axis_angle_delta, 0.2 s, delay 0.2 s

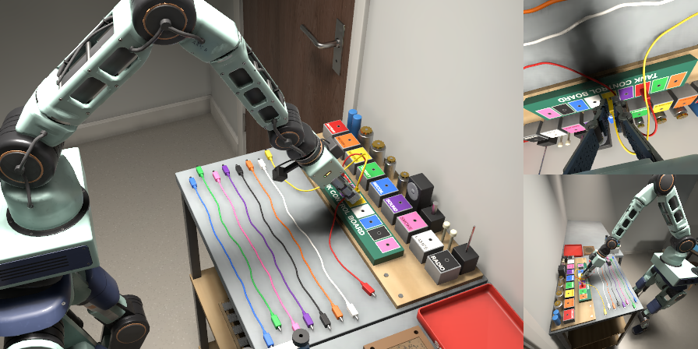R 638 -27 64, 57 5 -82, -9 100 1, 11. Base. Camera 159 -909 1009, 22 71 -67, 95 -30 0

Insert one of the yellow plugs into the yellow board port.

position: -0.2 0.0 -2.0; rotation: -0.16 0.99 0.00 1.1; gripper: 0.0
